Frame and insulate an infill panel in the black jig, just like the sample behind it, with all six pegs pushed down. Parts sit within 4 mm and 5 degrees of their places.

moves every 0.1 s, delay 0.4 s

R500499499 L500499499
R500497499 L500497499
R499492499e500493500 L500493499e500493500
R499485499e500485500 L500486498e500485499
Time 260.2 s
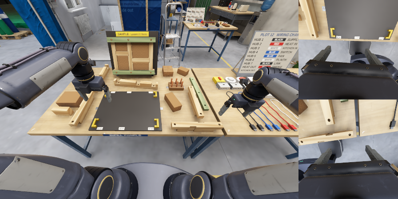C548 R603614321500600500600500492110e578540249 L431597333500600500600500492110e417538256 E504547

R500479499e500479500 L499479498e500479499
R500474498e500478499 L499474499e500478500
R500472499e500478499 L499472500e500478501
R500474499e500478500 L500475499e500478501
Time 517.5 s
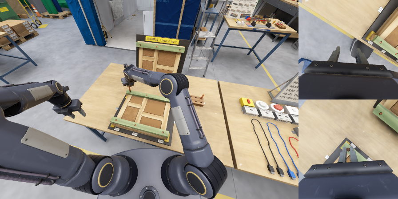C553 R454650396476587542587500549010e519573317 L390640320500600500598500519051e417536261 E500553

hold
R502499499
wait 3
R501501500
R501503501
R501504501
R501505500
R502506499
R502508498
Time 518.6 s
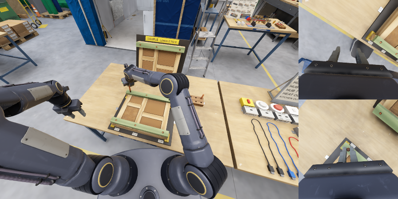C553 R454650396476587542587500549010e519574317 L390640320500600500598500519051e417536262 E500553

R501512499
R500516499
R500520499
R501521499500500500500
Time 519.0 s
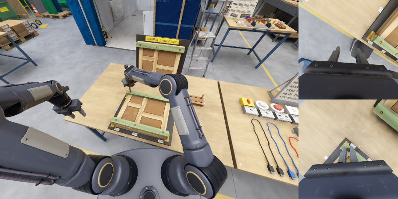C553 R454652397476587542587500549011e519575318 L390640320500600500598500519051e417536262 E500553

R501521499
R501520499
R502516499
R501510499
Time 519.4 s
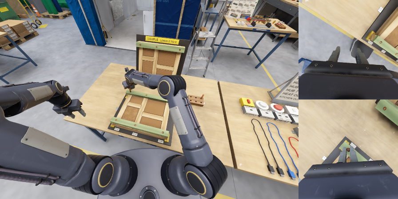C553 R454661397476587542587500549011e518579319 L390640320500600500598500519051e417536262 E500553

R501505499
R501501499
hold
hold
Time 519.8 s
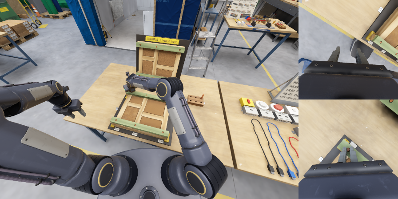C553 R454668397476587542587500549011e517582320 L390640320500600500598500519051e417536262 E500553

R501498499500500500510
R501499499500500500509
R501499499
hold
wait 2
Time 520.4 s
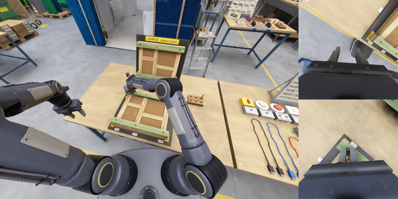C553 R454669397476588542587500549011e516583320 L390640320500600500598500519051e417536262 E500553

R501496499
R501490499
R500487499500500500487
R500489500
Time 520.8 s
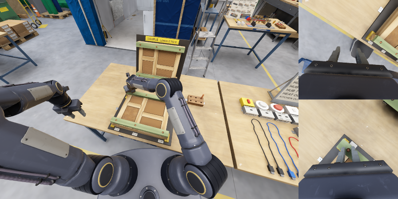C553 R454669397476588542587500549020e516583320 L390640320500600500598500519051e417536262 E500553

R500494500
R500498500
R500503499
R501509499e500508504
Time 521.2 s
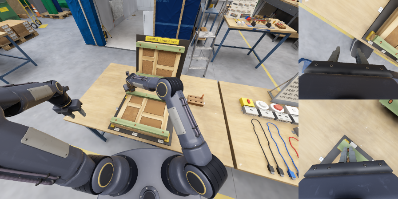C553 R454665397476588542587500549003e517581320 L390640320500600500598500519051e417536262 E500553

R502511499e500509505
R501510499
R501505499
R501502499
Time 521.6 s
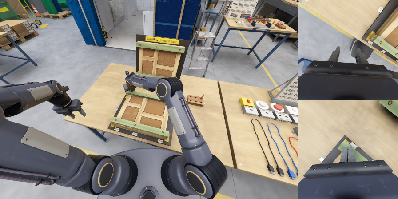C553 R454666397476588542587500549003e517581320 L390640320500600500598500519051e417536262 E500553

R503496499500500500522
R504490498500501500500
R516483498499502500500
R535481497499505499500
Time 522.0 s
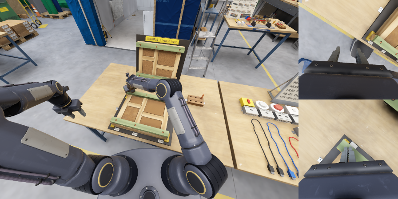C553 R454670397476588542587500549003e517584321 L390640320500600500598500519051e417536261 E500553

R553484497498507499500
R564489496497509499500
R568494496497510499500
R570496496497510498500
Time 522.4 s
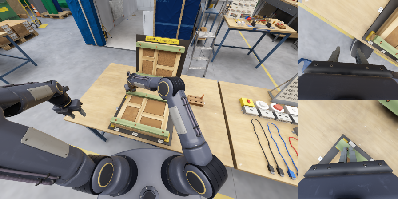C553 R461664397478588542589500546021e521578320 L390640320500600500598500519051e417536261 E500553

R571497495497510499500
R570497495497509499500
R571497495497510499500e539490493
R569497496497510499500
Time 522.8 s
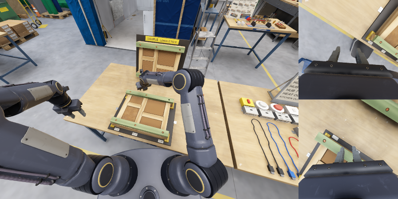C553 R488661395485590541594500534025e536567317 L390640320500600500598500519051e417536262 E500553

R569497496496510499500
R569497495496509499500
R569497495497509499500
R570497495497510500500
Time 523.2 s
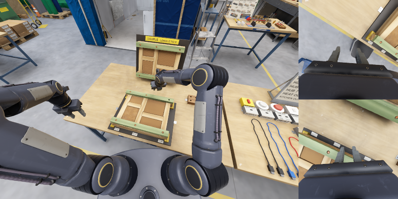C553 R517660393492592539598500520025e551561313 L390640320500600500598500519051e417536262 E500553

R570497495497510500500
R568497495497510500500
R570497495497510499500
R569497495497510500500
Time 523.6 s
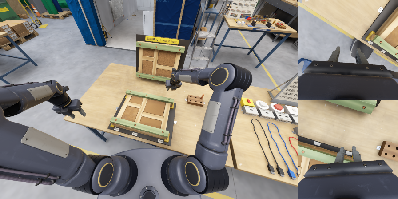C553 R547659391498594535600500506025e565560308 L390640320500600500598500519051e417536262 E500553

R568497495497510500500
R570497495497510500500
R568499495497509500500
R565503496497509500500
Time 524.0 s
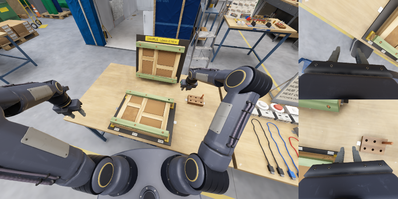C553 R575658389502595531600500492025e576561304 L390640320500600500598500519051e417536262 E500553

R555509496498508500500
R538516496499506500500
R520519497499503500500
R507516499
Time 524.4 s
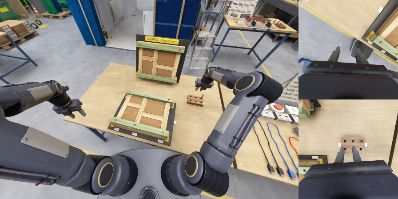C553 R603658387506596526598500479025e586567303 L390640320500600500598500519051e416536262 E500553

R501512499
hold
hold
hold
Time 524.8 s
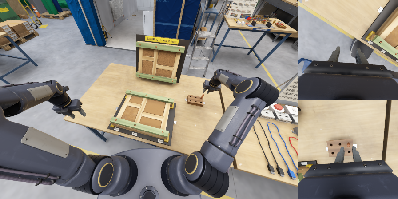C553 R614666386506597523596500473025e590573305 L390640320500600500598500519051e416536262 E500553

hold
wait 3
R499500499
hold
hold
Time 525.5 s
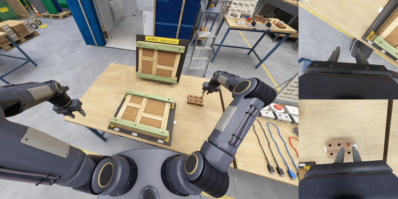C553 R614667386507597524596500473025e590574306 L390640320500600500598500519051e416536262 E500553

R499499500
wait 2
R500503499
R500508500
R501513502
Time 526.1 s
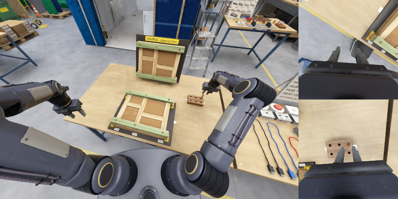C553 R614667387507597524596500473025e590574306 L390640320500600500598500519051e416536262 E500553

R501514503501500500500
R501513502
R500509501500500500481
R500505500500500500500
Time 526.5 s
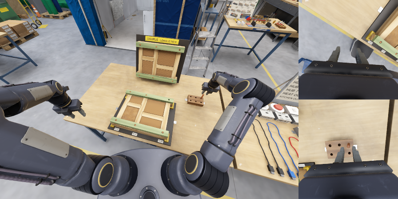C553 R614670387507597523596500473025e590576307 L390640320500600500598500519051e416536262 E500553

hold
hold
hold
hold
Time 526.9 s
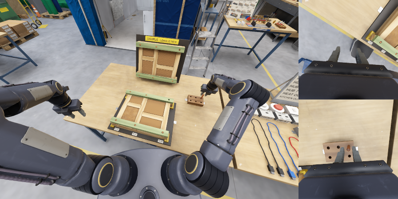C553 R614675388507597524596500473025e590579309 L390640320500600500598500519051e416536262 E500553

R500497500500500500495
R500491499500500500495
R499484499
R497476498e501489493
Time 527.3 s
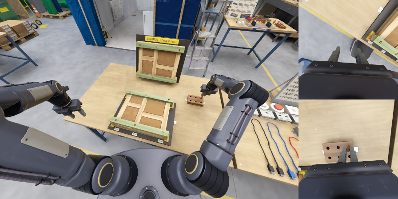C553 R614675388507597524596500473011e591579309 L390640320500600500598500519051e416536262 E500553

R492471498e498485491
R477468495
R458468491
R444471488
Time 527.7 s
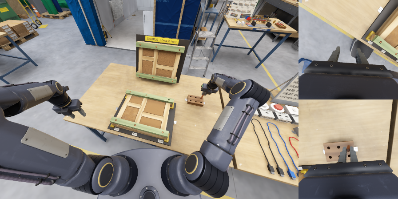C553 R614671388507597524596500473011e590576307 L390640320500600500598500519051e416536262 E500553

R437475486
R437479485
R435480486
R437480486
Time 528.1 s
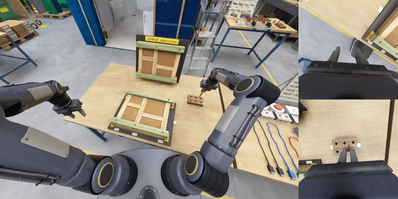C553 R602658386507597524596500473011e583563302 L390640320500600500598500519051e416536262 E500553

R437480486
R437481486
R437483487
R442490488
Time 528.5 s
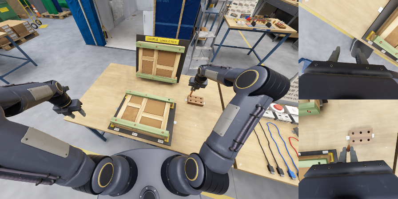C553 R575649381507597524596500473011e572553298 L390640320500600500598500519051e417536262 E500553

R448498489
R468509492
R487517496
R498518498
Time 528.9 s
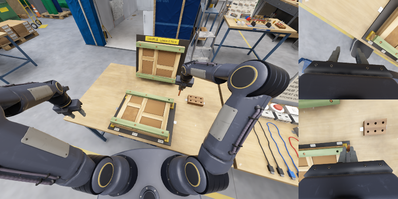C553 R548642376507597524596500473011e561547295 L390640320500600500598500519051e417536262 E500553

R500515498
R501508499
hold
hold
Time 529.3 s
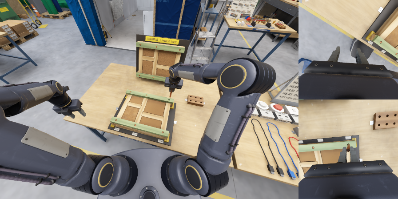C553 R537646374507597524596500473011e557548298 L390640320500600500598500519051e417536262 E500553

hold
hold
hold
hold
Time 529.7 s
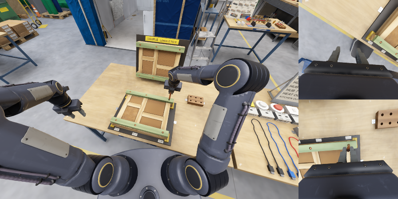C553 R537649374507597524596500473011e557549299 L390640320500600500598500519051e417536262 E500553

R501499499
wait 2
R501503499500500501500
R501505498
R500506498501500501500
R500506499
R500507499
R501509498
R501513498
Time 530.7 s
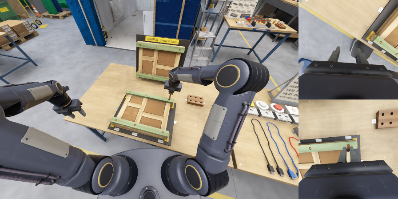C553 R537651373506597524596501473011e557549299 L390640320500600500598500519051e417536262 E500553

R501516498e501507509
R501519498
R500521499
R501522499
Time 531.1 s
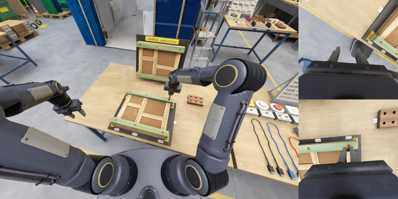C553 R537655373505597525596501473011e556550301 L390640320500600500598500519051e417536262 E500553

R501521499
R501517499
R501511499
R500505499
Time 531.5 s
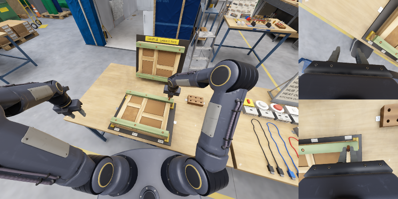C553 R537663373506597524596501473011e555554305 L390640320500600500598500519051e417536262 E500553

hold
hold
hold
R501499499500500500510
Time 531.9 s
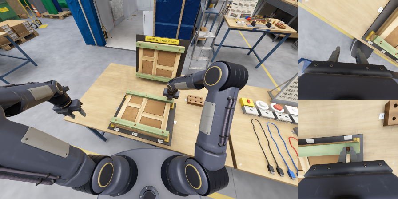C553 R537670373505597525596501473011e554557308 L390640320500600500598500519051e417536262 E500553

R501499499500500500508
hold
hold
R500496499
R500491499
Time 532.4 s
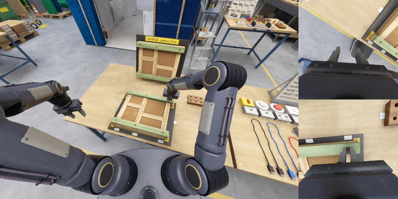C553 R537670373506597525596501473019e554557308 L390640320500600500598500519051e417536262 E500553

R501489501500500500488
R502491503
R502494504
R501498502
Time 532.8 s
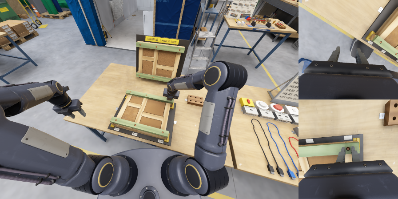C553 R537668373506597525596501473019e554556307 L390640320500600500598500519051e417536262 E500553

R501503500
R501509499
R501510499
R500509499
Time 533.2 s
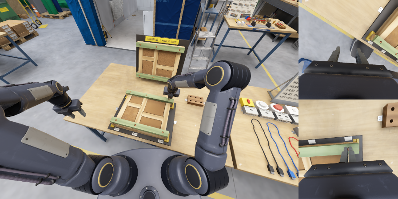C553 R537666375506597524596501473003e555555307 L390640320500600500598500519051e417536262 E500553

R500505499
R500502499
R501497498500499500540
R502491497500499501540
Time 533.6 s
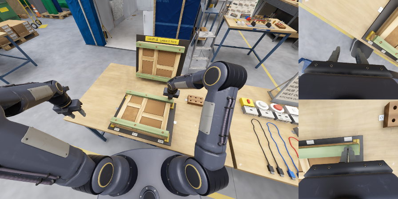C553 R537670375506597524596501473003e554557309 L390640320500600500598500519051e417536262 E500553

R508483491499499501540
R519478480497497501540
R530477468495495501540
R539479459494494501540
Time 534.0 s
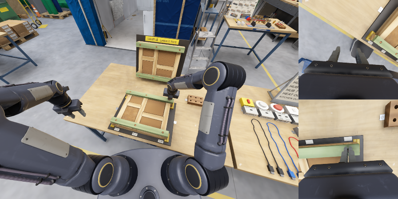C553 R538669374505597524597501474003e555557308 L390640320500600500598500519051e417536262 E500553

R543483455493493501537
R543486453492492501500
R544486452492492500500
R544486453492493500500
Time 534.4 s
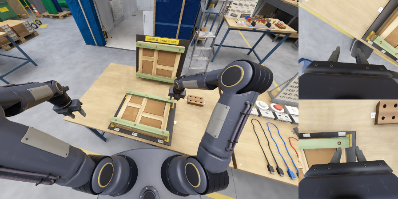C553 R548660362503598519598501480053e566549296 L390640320500600500598500519051e417536262 E500553

R543487455492493500500
R538489460493494500500
R531491467495495500500
R520493478496497500500
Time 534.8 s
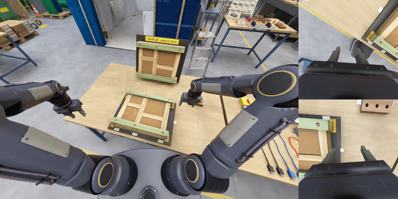C553 R564655345501600510599500490080e574545284 L390640320500600500598500519051e417536262 E500553

R511496488498498499500
R505498495499499499500
hold
R500500499
